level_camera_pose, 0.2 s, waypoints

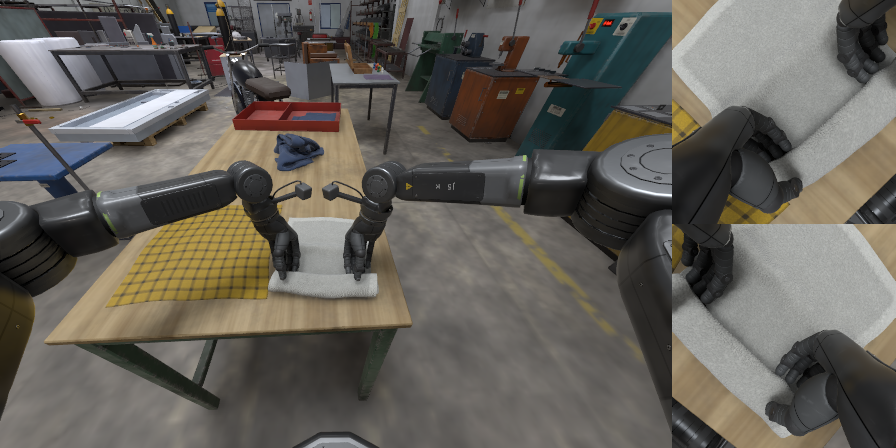R 43 434 313, -6 74 -67, -23 64 73, 31, tips 15 23 124, 22 70 125, 4 68 125, -13 68 122, -28 72 109. L -112 433 314, 7 74 -67, -23 -64 -74, 33, tips 15 -23 124, 21 -71 125, 4 -70 125, -13 -70 122, -28 -72 109. Base. Camera 1267, 0 67 74, 100 0 0
R511608328494574433477564573031t500500500i500500500m500500500r500500500l500500500 L472608329507574433477436426033t500500500i500500500m500500500r500500500l500500500 B500500500

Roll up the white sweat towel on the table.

R511607329494579440477558578035t500499500i499502500m500503500r501504499l501502500 L472607329507580440477443421037t500501500i501499501m499495500r501496499l500499500
